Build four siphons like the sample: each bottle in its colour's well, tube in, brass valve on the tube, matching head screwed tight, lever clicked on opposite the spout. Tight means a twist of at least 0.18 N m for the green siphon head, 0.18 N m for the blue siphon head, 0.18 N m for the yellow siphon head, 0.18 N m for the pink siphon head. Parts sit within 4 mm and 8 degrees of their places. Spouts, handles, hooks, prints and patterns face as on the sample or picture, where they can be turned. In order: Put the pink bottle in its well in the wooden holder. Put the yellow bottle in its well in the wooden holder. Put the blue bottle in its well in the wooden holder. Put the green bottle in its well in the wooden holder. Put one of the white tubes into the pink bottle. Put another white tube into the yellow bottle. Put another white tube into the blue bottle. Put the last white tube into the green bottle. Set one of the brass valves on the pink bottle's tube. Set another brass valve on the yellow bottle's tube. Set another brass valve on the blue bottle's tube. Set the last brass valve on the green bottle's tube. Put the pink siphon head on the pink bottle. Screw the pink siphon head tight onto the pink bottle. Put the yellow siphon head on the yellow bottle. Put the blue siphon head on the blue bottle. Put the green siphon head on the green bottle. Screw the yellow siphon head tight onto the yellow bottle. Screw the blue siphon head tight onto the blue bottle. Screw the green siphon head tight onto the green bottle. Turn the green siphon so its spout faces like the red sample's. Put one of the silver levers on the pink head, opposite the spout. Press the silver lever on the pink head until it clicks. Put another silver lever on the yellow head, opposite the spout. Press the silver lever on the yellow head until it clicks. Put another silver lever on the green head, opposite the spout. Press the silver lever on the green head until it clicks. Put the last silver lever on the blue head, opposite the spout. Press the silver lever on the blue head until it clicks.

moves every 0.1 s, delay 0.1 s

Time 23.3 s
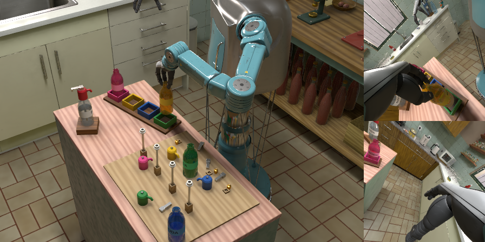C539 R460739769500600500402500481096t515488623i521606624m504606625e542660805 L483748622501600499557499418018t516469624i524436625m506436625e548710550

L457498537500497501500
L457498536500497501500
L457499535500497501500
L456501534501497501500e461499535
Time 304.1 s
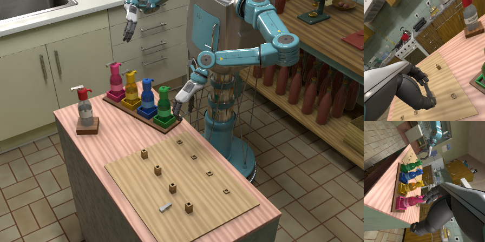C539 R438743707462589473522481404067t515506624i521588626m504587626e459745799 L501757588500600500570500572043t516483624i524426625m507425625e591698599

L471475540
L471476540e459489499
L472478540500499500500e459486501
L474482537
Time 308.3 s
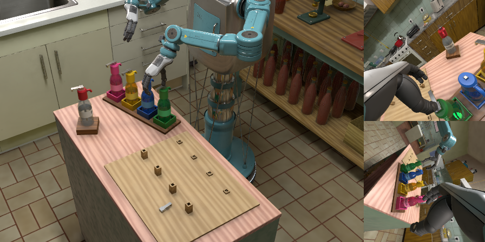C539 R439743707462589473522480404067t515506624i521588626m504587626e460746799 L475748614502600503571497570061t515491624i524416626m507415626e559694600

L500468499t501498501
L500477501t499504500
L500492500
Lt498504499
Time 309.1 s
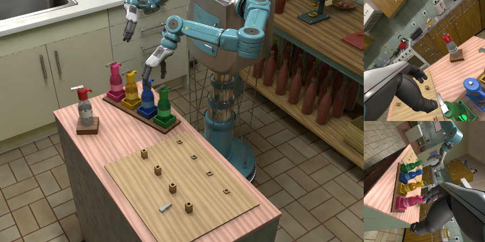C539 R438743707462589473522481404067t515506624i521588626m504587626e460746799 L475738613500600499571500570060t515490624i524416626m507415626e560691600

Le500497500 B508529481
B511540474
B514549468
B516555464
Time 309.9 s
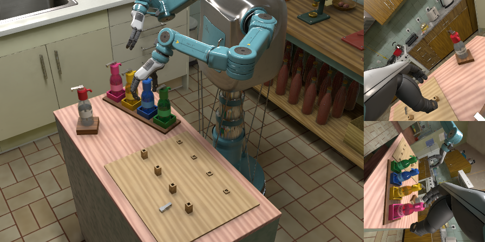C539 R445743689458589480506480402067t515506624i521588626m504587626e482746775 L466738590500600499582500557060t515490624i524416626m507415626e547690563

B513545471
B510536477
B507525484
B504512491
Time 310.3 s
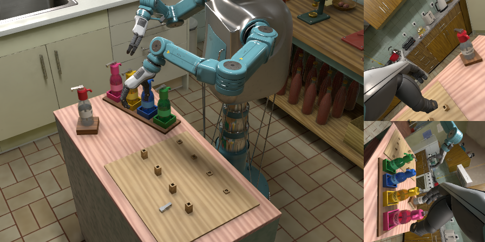C539 R448743679456589484497481402067t515506624i521588626m504587626e492746761 L460738579500600500586500550060t515490624i524416626m507415626e537690543

hold
hold
hold
hold
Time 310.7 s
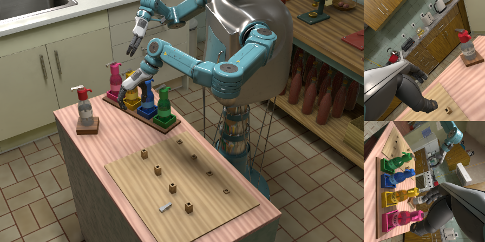C539 R448743677456589485495480402067t515506624i521588626m504587626e493746759 L457738577500600499588500548060t515490624i524416626m507415626e535690541

hold
hold
hold
L503498493500495500500t500494500i500505500m500506500
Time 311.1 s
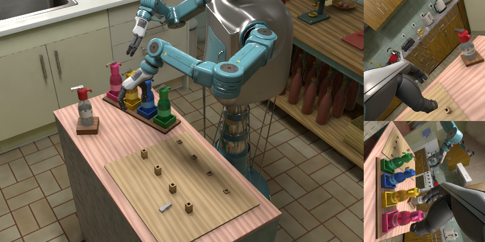C539 R448743677456589485495481402067t515506624i521588626m504587626e493746759 L458738577500600499588500548060t515490624i524416626m507415626e535690541

L505498486500490500500t500488500i500511500m500511500
L507503479500486500500t500488500i500512500m500512500
L509510475500484500500t500494500
L510515473500483500500t500497499i499502499m500503499
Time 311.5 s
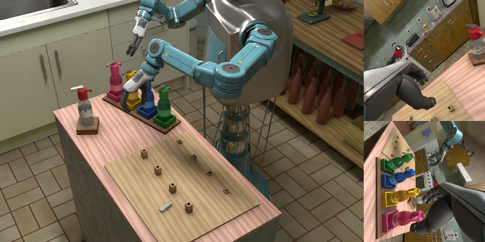C539 R448743677456589485495481402067t515506624i521588626m504587626e493746759 L459738571500600499581500559041t515481624i524425626m507425626e537690540

L510517473500482500500t500501500i500503500m500503500
L510518474500482500500t500497500i500503500m500503500
L510517473500482500500
L510517473500482500500t500499500i500501500e505504498
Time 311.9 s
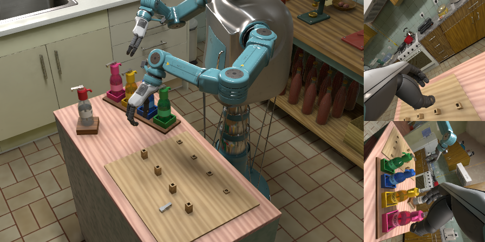C539 R448743677456589485495481402067t515506624i521588626m504587626e493746759 L464745560500600500563500578034t515479624i524430625m507430626e540694538

L510517473499482500500t500496499i500503499m500503499
L510517473499482500500t499500500i500501500m500501500
L510518473500482500500t500496500i500502500m500502500
L510517473500481500500t500494499i499503500m500503499
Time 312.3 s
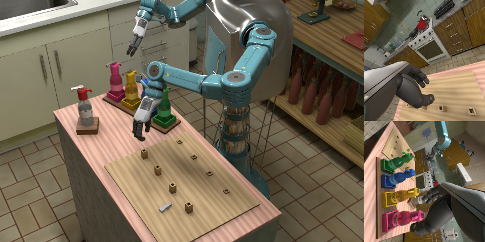C539 R448743677456589485495481402067t515506624i521588626m504587626e494746759 L468752548500600500540500592028t515475624i524432625m507432625e543696537

L510516473500481500500t500500501i500499500m500499500
L510517474500482500500
L510517473500482500500t500503501
L510517473499482500500e500504500
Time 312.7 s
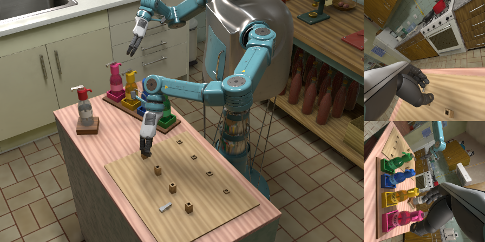C539 R448743677456589485495481402067t515506624i521588626m504587626e494746759 L472760536500600500513500599027t515474624i524432625m507432625e544700537

L509517473499482500500e497504501
L509517474500482500500e496507502
L510516473500482500500e497507502
L510516473500482500500
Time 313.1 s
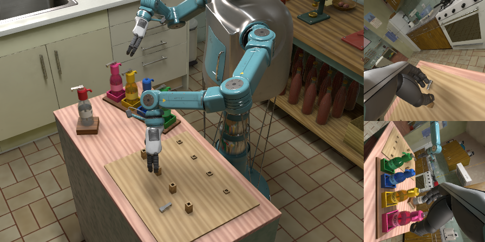C539 R448743677456589485495481402067t515506624i521588626m504587626e493746759 L476767525500600500486500599028t515475625i524431625m507432625e543702537

L510518473500482500500
L509518474500482500500
L510518475499482500500
L509519475499483500500
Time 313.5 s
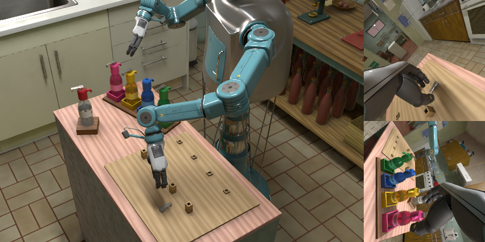C539 R448743677456589485495481402067t515506624i521588626m504587626e493746759 L480775513500600501459500591028t515475625i524431625m507432625e540706539

L508521478500483500500
L506521484500485500500
L504518490499488500500
L502510495
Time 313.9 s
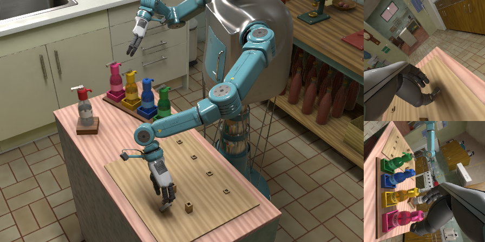C539 R448743677456589485495481402067t515506624i521588626m504587626e493746759 L484782504500600501440500580028t515475625i524431625m507432625e534712543

hold
L500500500500500501500
hold
Lt500502500i500498500m500498500
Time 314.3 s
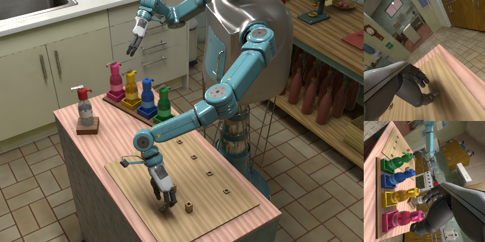C539 R448743677456589485495481402067t515506624i521588626m504587626e493746759 L484786503500600500434500575028t515475625i524431625m507432625e533714544

L499499500500505500500t500508500i500493500m500492500
L499497500500511500500t500513500i500487500m500487500
L500496500500515500500t500514500i500487500m500487500
L501496500500517500500e516491489
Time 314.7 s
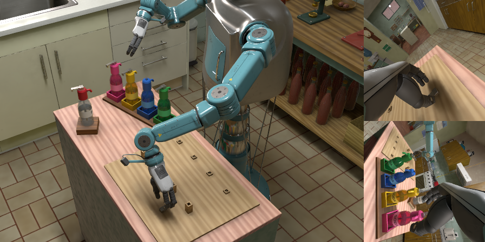C539 R448743677456589485495481402067t515506624i521588626m504587626e493746759 L484786503500600500440500580042t515481625i524424625m507424625e535713543

L501497500500518500500e517490489
L501496500500518500500
L501496501500518500500
L500496501500518500500
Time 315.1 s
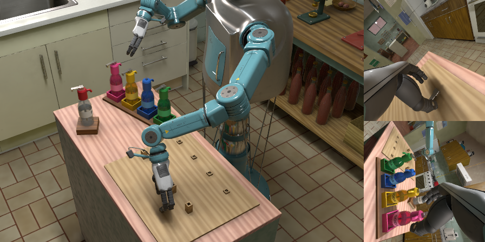C539 R448743677456589485495481402067t515506624i521588626m504587626e493746759 L484784503500600500462500593060t515491625i524416625m507416625e542709538

L500497501500518500500
L501497501500518500500
L501497501500518500500
L501497502500518500500
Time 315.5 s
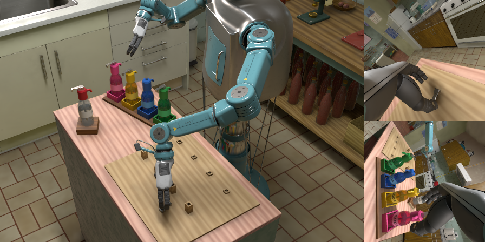C539 R448743677456589485495481402067t515506624i521588626m504587626e493746759 L485782503500600500489500599060t515491625i524416625m507416625e550707535

L502498502501518500500
L502500502501519500500
L502502502500519500500
L502503502500518500500
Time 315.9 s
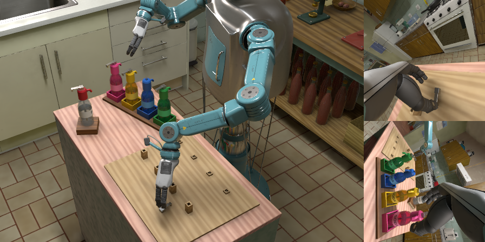C539 R448743677456589485495481402067t515506624i521588626m504587626e493746759 L485782504500600500516500599060t515491625i524416625m507416625e557706533

L501503501500517501500
L500503501500517501500
L500503500500517500500
L500504500500517500500e508495499
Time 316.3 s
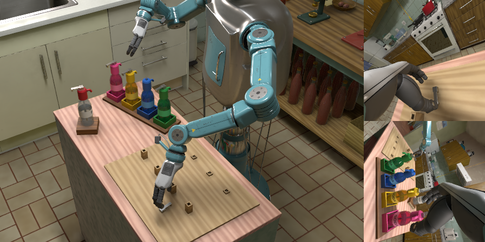C539 R448743677456589485495481402067t515506624i521588626m504587626e493746759 L486783505500600500539500592060t515491625i524416625m507416625e564705532

L501504500500518500500
L500503501501519500500
L501504500501517500500
L500504500500516500500
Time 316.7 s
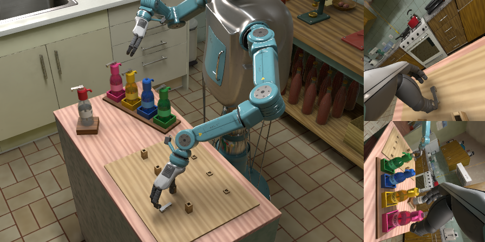C539 R448743677456589485495481402067t515506624i521588626m504587626e493746759 L486784505500600500565500576060t515491625i524416625m507416625e567704532

L500503500500514500500
L500502500500511500500
L500501499500506500500
hold
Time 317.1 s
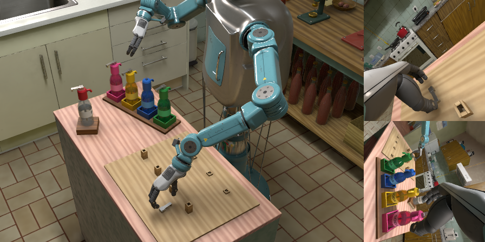C539 R448743677456589485495481402067t515506624i521588626m504587626e493746759 L486786505500600500579500561060t515491625i524416625m507416625e569704532

hold
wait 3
L501500501
hold
hold
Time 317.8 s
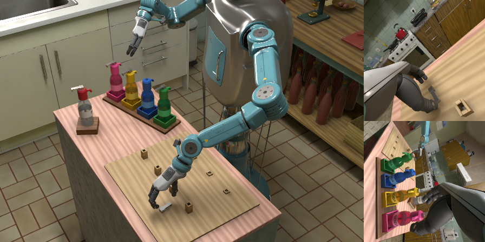C539 R448743677456589485495481402067t515506624i521588626m504587626e493746759 L486786505500600500580500560060t515491625i524416625m507416625e569704531

hold
L500499500500495500500t500494500i500506500m500506500
L500498500500490500500t500488500i500511500m500511500
L499497501500486500500t500488500i500512500m500512500
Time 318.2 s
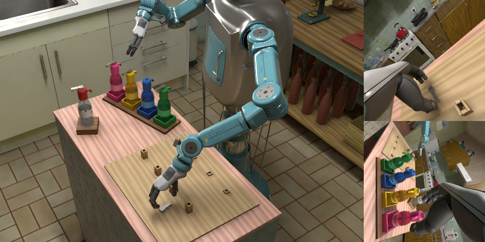C539 R448743677456589485495481402067t515506624i521588626m504587626e493746759 L486786505500600500578500562058t515490625i524417625m507417625e569704531

L499496500500483500500t500490500i500507500m500507500
L499496500500482500500t500497499i500502499m500502499
L500496500500482500500i500502500m500502500
L500497500500482500500i500499500m499500500
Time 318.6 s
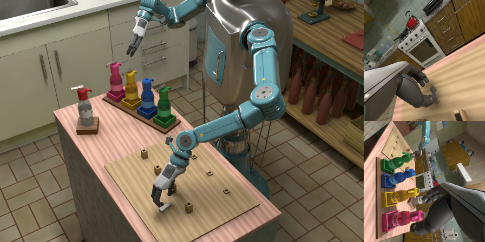C539 R448743677456589485495481402067t515506624i521588626m504587626e493746759 L486784505500600500561500579034t515477625i524428625m507428625e567704532

L500497499500483500500t500496500i500502500m500502500
L499497499500483500500t500499500i500501500m500502500
L499497499499482500500m500501500
L499497498499482500500t500496500i500502500m500503500e485499502
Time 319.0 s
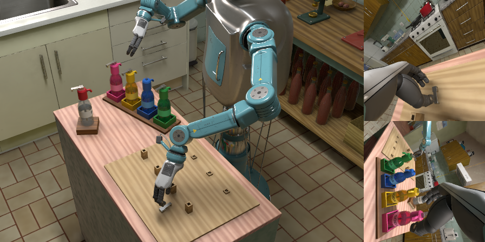C539 R448743677456589485495481402067t515506624i521588626m504587626e493746759 L486783505500600500539500592031t515476624i524429625m506430625e563705532

L498497498500482500500t500500501i500499500m500500501
L498498497500482500500t500496500i500501500m500502500
L499500497500482500500t500501500m500499500
L499502498500482500500
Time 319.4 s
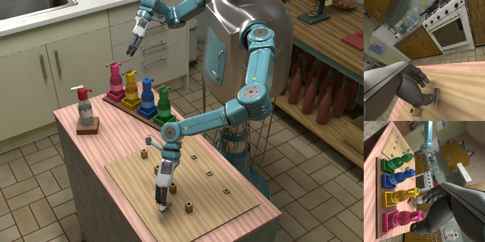C539 R448743677456589485495481402067t515506624i521588626m504587626e494746759 L485782504499600500513500599029t515475624i524430625m506431626e557706533

L499503499500483499500m500499500
L499503499500483499500
L499503499500483500500
L499504499500483500500
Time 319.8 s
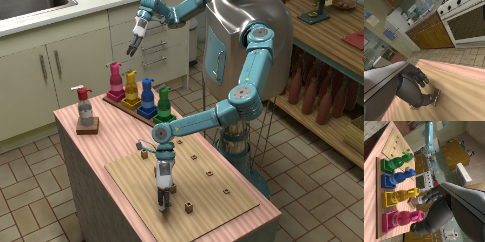C539 R448743677456589485495481402067t515506624i521588626m504587626e494746759 L485783503500600500486500599029t515475624i524431625m506431625e549708535

L500504500500483500500
L500504500500482500500
L500504500500482500500
L499504500500483500500e481503509
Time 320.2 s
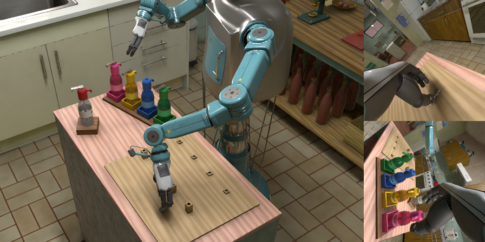C539 R448743677456589485495481402067t515506624i521588626m504587626e494746759 L485784503500600500461500592030t515475624i524431625m506431625e542710538

L500503500499485500500
L500502499499487500500
L500502499500489500500
L500502500500493500500
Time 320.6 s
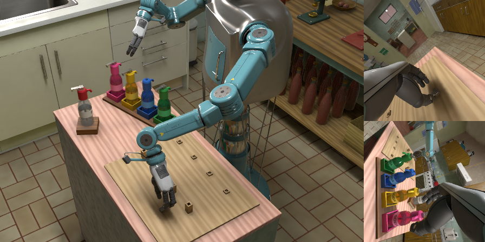C539 R448743677456589485495481402067t515506624i521588626m504587626e493746759 L485786503500600499441500581030t515475624i524431625m506431625e536712542

hold
L500500500
hold
L500500500500501500500t500503500i500497500m500497500
L500499500500505500500t500509500i500491500m500491500
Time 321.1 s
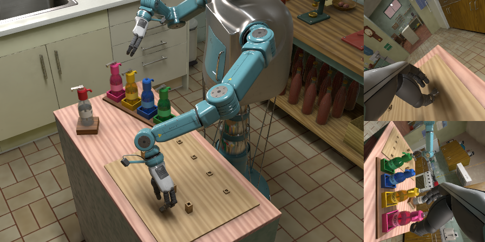C539 R448743677456589485495481402067t515506624i521588626m504587626e493746759 L484786503500600499436500577030t515475624i524431625m506431625e534713543

L500498500500510500500t500514500i500486500m500486500
L500496500500515500500t500512500i500488500
L500496500500518500500
L500496500500518500500
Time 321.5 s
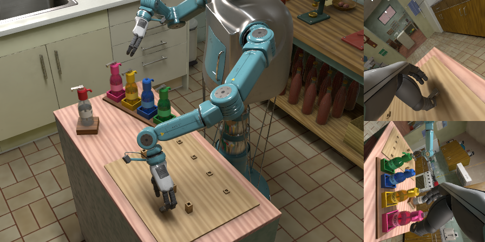C539 R448743677456589485495481402067t515506624i521588626m504587626e493746759 L484785503500600499447500585054t515487624i524418625m506418625e538712541

L500496500500518500500m500499500
L500496501500518500500
L501497501501518500500
L501497501501518500500
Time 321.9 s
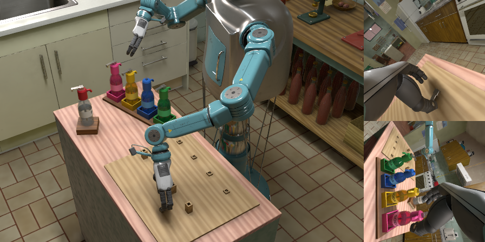C539 R448743677456589485495481402067t515506624i521588626m504587626e493746759 L484783503500600499472501596060t515490624i524416625m506416625e545709537

L501497501500518500500e516492494
L501497502500518500500
L501497502500518500500
L502498502500518500500
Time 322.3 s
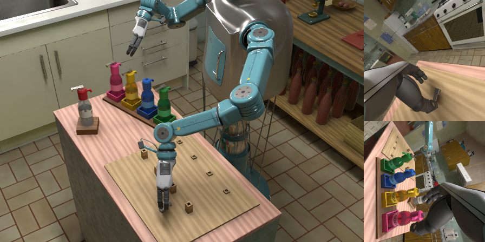C539 R448743677456589485495481402067t515506624i521588626m504587626e494746759 L485782503500600500499500600060t515491624i524416625m506416625e553706534

L502499502500518500500
L502501502500518500500
L501503502500518500500
L501504501500518500500
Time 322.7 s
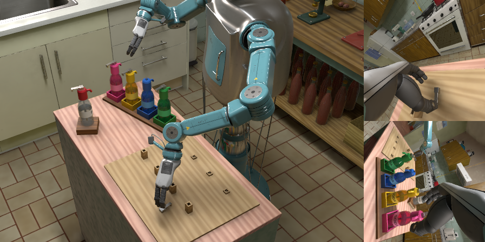C539 R448743677456589485495481402067t515506624i521588626m504587626e494746759 L486782504500600499526501597060t515491624i524416625m506416625e560705533

L501503500500517500500
L501503500500517500500
L500504501501517500500
L500504501501518500500
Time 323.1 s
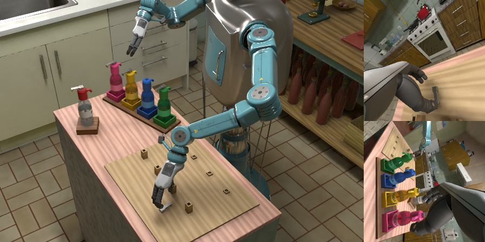C539 R448743677456589485495481402067t515506624i521588626m504587626e494746759 L486783505500600499550501587060t515491624i524416625m506416625e565705532

L500504500500518500500
L500503499500517500500
L500503500500516500500
L500503500500514500500
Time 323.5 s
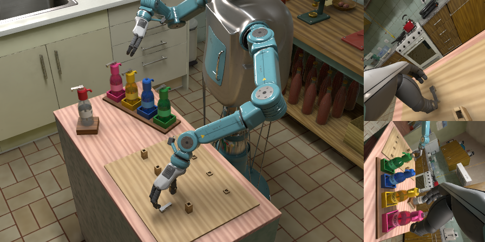C539 R448743677456589485495481402067t515506624i521588626m504587626e494746759 L486785505500600500571500571060t515491624i524416625m506416625e568705532

L500502500500511500500
L500501500500506500500
hold
hold
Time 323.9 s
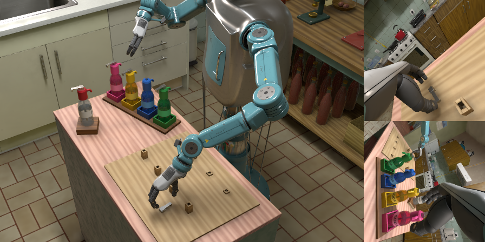C539 R448743677456589485495481402067t515506624i521588626m504587626e494746759 L486786505500600499581500558060t515491624i524416625m506416625e569704532

L500499500500495500500t500497500i500503500m500503500
L500498500500490500500t500491500i500509500m500508500
L500497500501485500500t500488500i500512500m500512500e496498500
L500497500500482500500t500489500i500512500m500512500
